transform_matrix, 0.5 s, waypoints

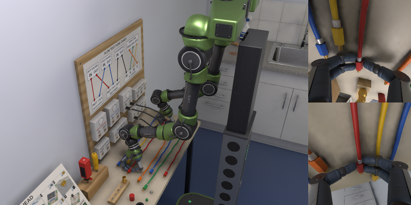R 394 -222 852, 17 -26 -95, 98 -1 18, 13, tips 0 -15 128, 12 15 130, -12 15 131. L 393 282 853, 17 25 -95, -99 0 -17, 13, tips 0 15 128, 12 -15 131, -12 -15 131. Base. Camera -260 1354 2106, 36 -76 -54, -91 -42 -1
right matrix: 0.056 0.984 0.166 0.394 0.965 -0.011 -0.263 -0.222 -0.257 0.175 -0.950 0.852; gripper: 0.013; thumb: 0.000 -0.015 0.128; index: 0.012 0.015 0.130; middle: -0.012 0.015 0.131
left matrix: 0.043 -0.985 0.167 0.393 -0.967 0.001 0.254 0.282 -0.250 -0.172 -0.953 0.853; gripper: 0.013; thumb: 0.000 0.015 0.128; index: 0.012 -0.015 0.131; middle: -0.012 -0.015 0.131
base: 0.000 0.000 0.000

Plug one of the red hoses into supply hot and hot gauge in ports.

right matrix: 0.058 0.983 0.173 0.395 0.965 -0.011 -0.261 -0.222 -0.255 0.183 -0.950 0.848; gripper: 0.000; thumb: 0.000 0.004 0.115; index: 0.012 -0.002 0.121; middle: -0.012 -0.002 0.121
left matrix: 0.043 -0.984 0.171 0.393 -0.967 0.001 0.254 0.282 -0.250 -0.176 -0.952 0.849; gripper: 0.000; thumb: 0.000 -0.002 0.117; index: 0.012 0.001 0.122; middle: -0.012 0.001 0.122
